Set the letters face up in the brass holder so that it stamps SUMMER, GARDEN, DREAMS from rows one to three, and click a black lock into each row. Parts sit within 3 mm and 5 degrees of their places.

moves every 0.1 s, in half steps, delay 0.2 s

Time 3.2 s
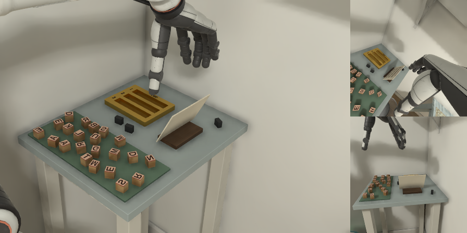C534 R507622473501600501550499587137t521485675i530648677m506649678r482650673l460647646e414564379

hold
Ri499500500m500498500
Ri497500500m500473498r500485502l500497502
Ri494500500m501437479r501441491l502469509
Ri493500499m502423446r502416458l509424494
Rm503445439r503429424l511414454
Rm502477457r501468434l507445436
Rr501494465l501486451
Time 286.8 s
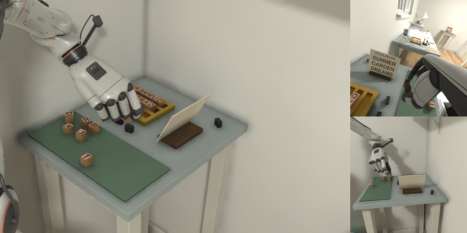C534 R480669496529594520566495425007t525547655i525586657m509564590r485561580l468560572e426566411

R513506499500558500500
R508508499500558500500
R504508500499558498500
R501510502499558498500
R495512502500558500500
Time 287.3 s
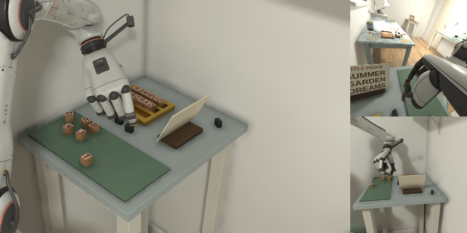C534 R483670495535594501518495402007t525547655i525586657m509564590r485561580l468560572e431574430

R491514504500558500500
R485516505500558500500
R483520506500556500500
R482522504500550500500
R482526504502544499500t500505499i501495498m500500499r500500499
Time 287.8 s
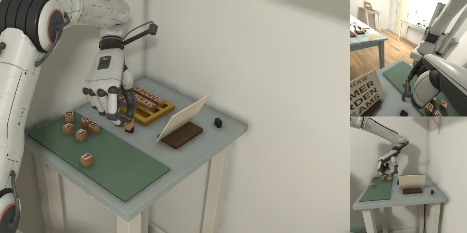C534 R479674496530594482463494407007t525547655i525586657m509564590r485561580l468560572e439586444

R486528502502532499500
R489526500500520500500
R496520500500512500500
R501512497
R501506497t500504498i501496498
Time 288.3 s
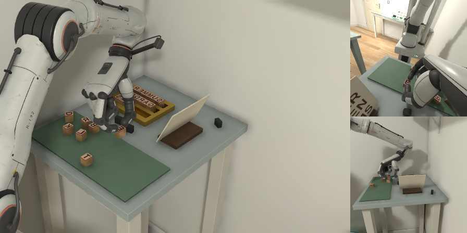C534 R474681497523593473436494423007t524547655i525586657m509564589r485561579l468559572e445593450

R501500497503500501500t500503498i501497499m500500502r500499502l501499502
Rt500502498i500498499m500499504r500499503l502498503
R501498497m500499505r500498504l502498504
Rm500499505r500499503l501499503
hold
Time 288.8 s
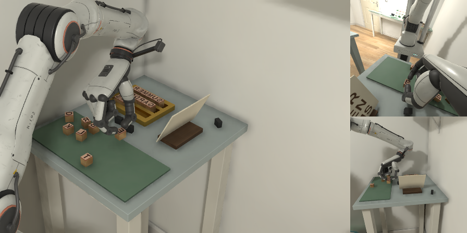C534 R474682497522594474435494424007t524547655i525586657m509563592r486560582l469558574e445593450

hold
R499504498m500500501r500499501l501500501
R499510498
R501516497
R501518497
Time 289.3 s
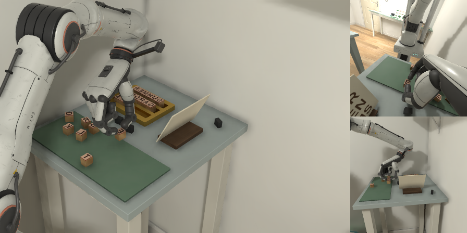C534 R474683497522594474435494424007t524547654i525586657m509562596r486559585l469557577e445593450

R499516498
R499512498
R501508497
R501506497
hold
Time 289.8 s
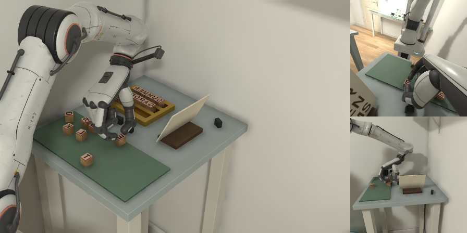C534 R474688497523594474435494424006t524547654i525586657m509562596r486558585l470557577e446595451

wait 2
Rt500501500i500499500
Rt500499500i500499500
Ri500501500
Rt500498500i500502500
Rt500498500i500503500
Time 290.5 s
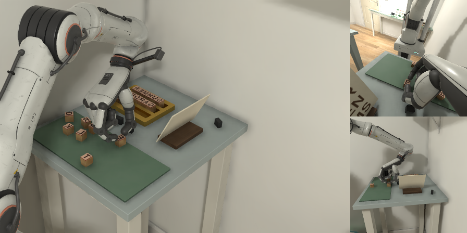C534 R474688497522594474435494424007t524546655i525586657m509562596r486558585l470557577e446595452

Rm500500503r500500503l500499502
Rm500499506l501498504
Rm500499507r500501504l501499505
Rm500500503r500500503l501499503
Rm500500503r500500503l500500503
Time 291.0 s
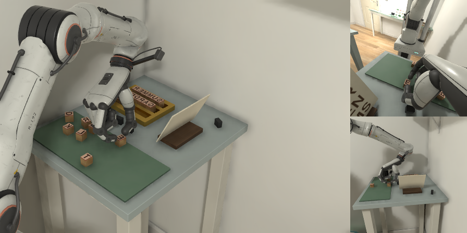C534 R474688497522594474435494424010t524544654i525589657m509562599r486558588l469556579e446595452

Rr500500502
Rm500500503r500499502l500500502
Rr500499502
R501494497
R501486497
R497472499
R494458501
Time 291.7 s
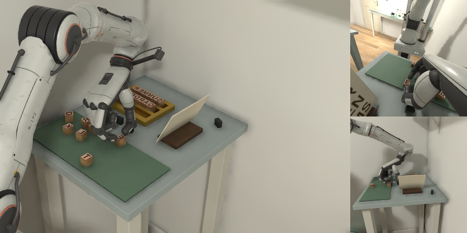C534 R474688497522594474435494424010t524544654i525589657m509561605r486558593l469555585e446595451

R483454510504504505500t501501500i500499500
R461460526512508512500t501504499i500496499m500500497r500500498l501501498
R442472542517512519500t501501500i500499500m500501500r500500501l501500500
R428482550519516522500t500500501
R428496550521516521500l500500501
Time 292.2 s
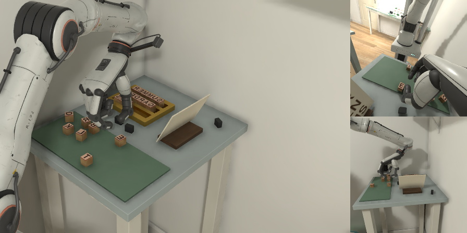C534 R469679500517596478433495426009t525545654i525588656m509561605r486558593l470555584e445592449

R436506544520514520500
R449512534518512516500
R465518525514508511500t500500499
R480518514510506507500
R491516504506502504500
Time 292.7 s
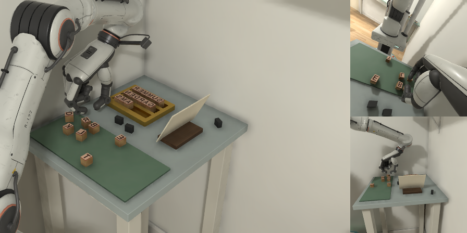C534 R451678514499600492425494434009t525545655i525588657m509562605r486558594l470555585e443592449

R499508498503500503500
R501502497
hold
hold
hold
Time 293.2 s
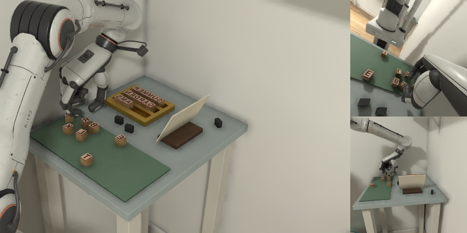C534 R448682516495600496424494436009t525545654i525588657m509562605r486558594l470555585e443592450

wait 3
R501502497
R501508497501502502500
R501514497
R499516498
R499516498
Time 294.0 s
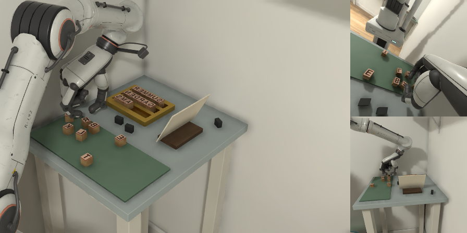C534 R448683516495600497423494436009t525545654i525588657m509562605r486558594l470555585e443592450

R501516497
R501512497
R501506497
hold
hold
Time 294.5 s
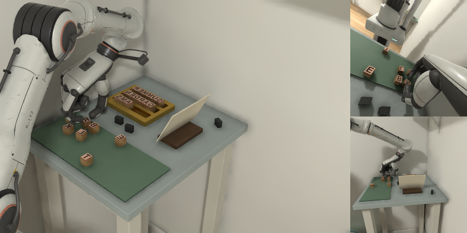C534 R448688516494600497423494436009t525545654i525588657m509562605r486558594l470555585e444593451

Rt500502500i500497500
Rt499505500i500495500
Rt500504500
Rt500503500i501495500
Rt500498500i500499499
Rt500501499i500497498m500500499r500500498l501500499
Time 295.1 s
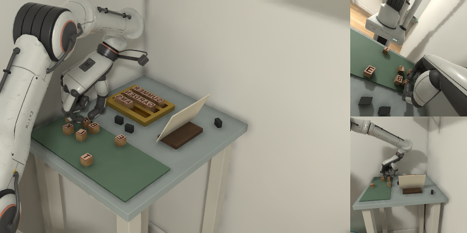C534 R448688516494600497423494436004t524549655i525585657m509562605r486558594l470555585e444593451

Rt501503498i501496498m500499495r500500496l501500496
Rr500500496
Rt501505498i501496498m500500495r500500496l501501496
Ri500495498m500500495r500500496l501501496
Rr500500496
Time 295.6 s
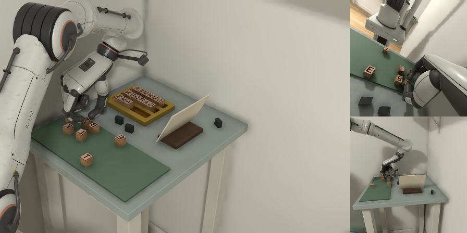C534 R448688516494600497423494436003t525548654i526583657m509561601r486557590l470556581e444593451

Rm500500496r500501496l500501497
Rm500500496r500501496l500501497
hold
R499490498m500500496r499501496l500501497
R499478498
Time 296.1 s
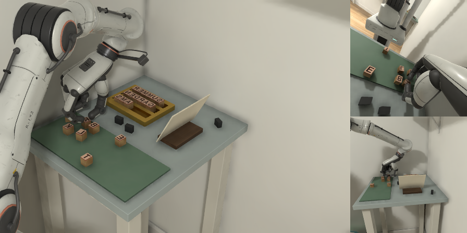C534 R448688516494600497423494436004t525548654i525583657m509562594r486558584l470557576e444593451

R501462497m500501497r499501497l500501498
R503452492
R511446471m500502498r500502499l500501499
R519448450500498500500
R530460449502484495500
